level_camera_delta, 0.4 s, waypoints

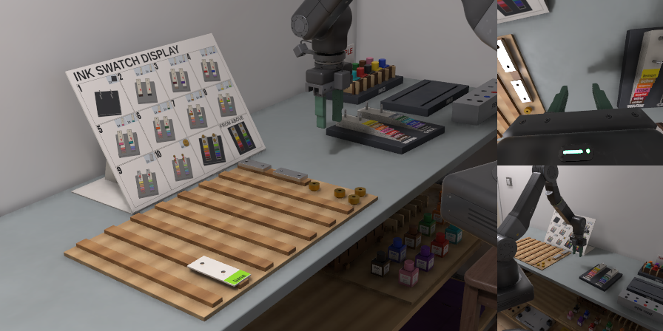R 160 473 1436, 0 100 0, 69 0 72, 47. Base. Camera 566, -2 37 93, 100 4 0

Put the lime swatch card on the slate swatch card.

R433501360500498500500 B500500500
